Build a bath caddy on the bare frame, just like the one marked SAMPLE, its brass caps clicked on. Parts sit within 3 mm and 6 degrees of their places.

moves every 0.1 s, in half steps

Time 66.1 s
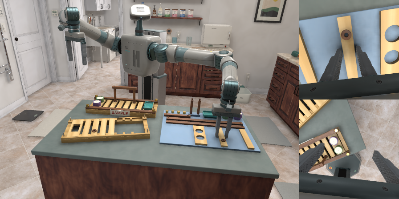C524 R397583565500600500422500563128e364528643 L599656486500600500401500511037e614574569

hold
L500498502500502500481
hold
hold
hold
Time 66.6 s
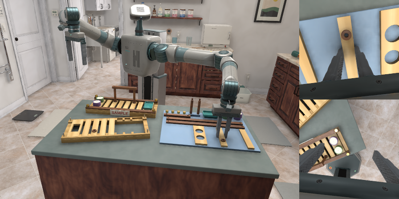C524 R397583565500600500422500563128e364528643 L599656485500600500401500512029e614574568

L499494504
L491480504
L478462506500498500500
L443450509500496500500
L407446513500494500500
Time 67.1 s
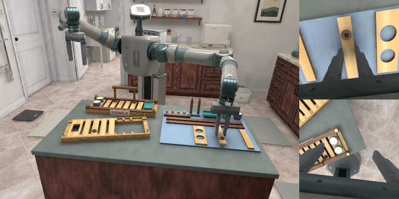C524 R398583565500600500422500563128e364528643 L596652486500600500401500511029e614574569

L378450516500494500500
L361456518500494500500
L355464521500492500500
L353470520500492500500
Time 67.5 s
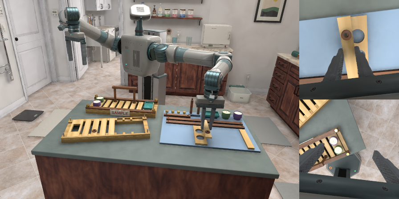C524 R397583565500600500422500563128e364528643 L578646488501600500400501508029e612575565

L349474520500492502500
L349476520500492502500
L349478520502492502500e442522437
L348482522500492502500e436520434
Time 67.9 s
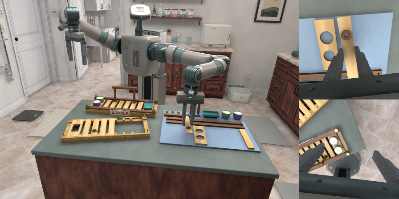C524 R397583565500600500422500563128e364528643 L552642491500600500400500503029e605579557

L348484522500492500500e428518432
L348488522498494500500e422520433
L347488519498494500500
L349490520498492502500
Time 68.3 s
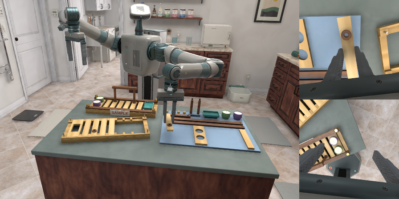C524 R397583565500600500422500563128e364528643 L528640493501600499400501499029e593582547

L346492521498492502500
L348496522496492501500
L348498522496492501500
L346502521496492501500e381514443
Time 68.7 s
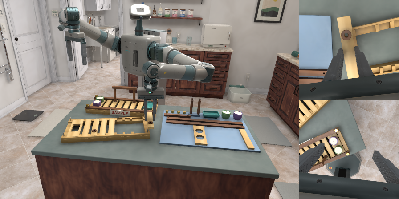C524 R397583565500600500422500563128e364528643 L503640496501600498400500494029e577585537

L346506521496492501500
L351512520
L359522520498494502500
L374530519498494502500
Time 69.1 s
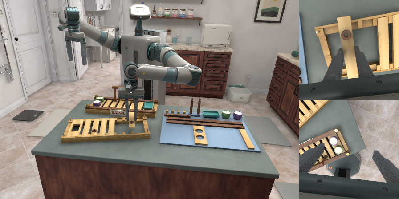C524 R397583565500600500422500563128e364528643 L479642499501600496400500490029e558588529

L403538515
L434538511
L466528507
hold
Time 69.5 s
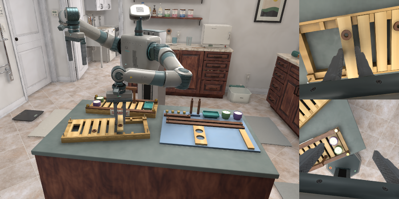C524 R397583565500600500422500563128e364528643 L467647500501600496401500488029e547591527

L495504503500498500500
hold
hold
hold
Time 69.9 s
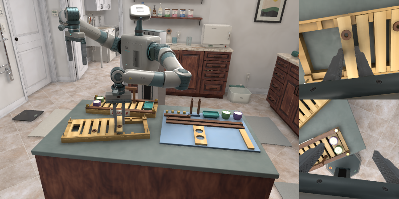C524 R398583565500600500422500563128e364528643 L466649500500600496401500487029e547592527

L502498502
L500502502
L500506500
L500508502
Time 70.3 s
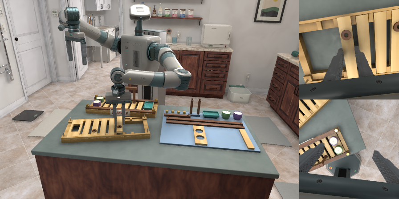C524 R397583565500600500422500563128e364528643 L466649500501600496401500487029e547592527

L499510504
L499508506500498500500
L499508506502498500500
L499508506504500501500
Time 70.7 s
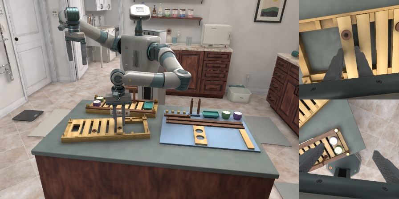C524 R397583565500600500422500563128e364528643 L466651501501600497401500487029e547593527

L499510504506500501500
L500512502506500501500
L500510502
hold
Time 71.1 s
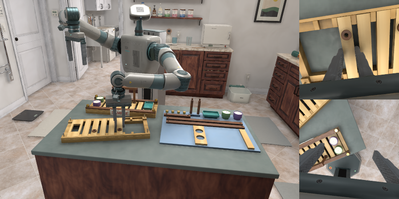C524 R397583565500600500422500563128e364528643 L466653501500600500401500487029e546594527

hold
hold
L500500502500500500510
L500500502500500500505
L500500502
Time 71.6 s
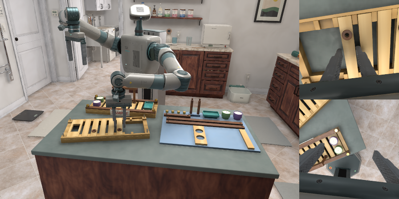C524 R398583565500600500422500563128e364528643 L466653501500600500401500487034e546594527

hold
L502494502
L501486504
L502472502
